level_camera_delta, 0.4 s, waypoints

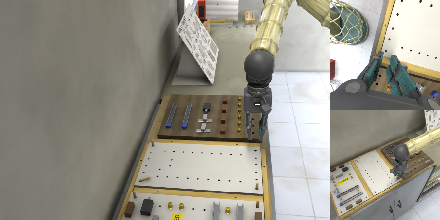R 232 683 949, 0 100 -1, -98 0 18, 21. Base. Camera 777, -4 52 85, 100 9 0

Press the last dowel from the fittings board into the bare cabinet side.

R527504659501500500500 B500500500
